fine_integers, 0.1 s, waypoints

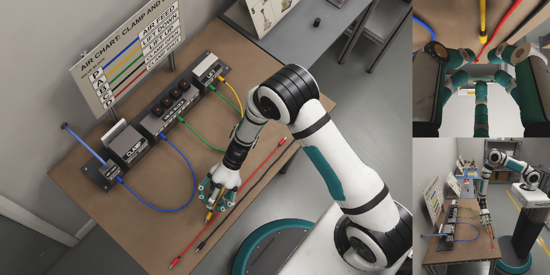R 435 108 923, -14 69 -71, -69 44 57, 38, tips 0 -27 146, 25 -8 146, 16 22 146, -16 22 147, -26 -8 146. Base. Camera 240 367 2264, 25 -28 -93, -75 -66 0
43454,10819,92286,-11143,25263,11231,3769,0,-2664,14624,2530,-811,14637,1570,2160,14628,-1586,2209,14653,-2577,-839,14642,0,0,0

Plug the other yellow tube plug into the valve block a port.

43161,11335,91894,-11509,25172,11257,3733,0,-2673,14624,2596,-794,14631,1628,2181,14619,-1650,2269,14686,-2588,-834,14638,48,47,-4
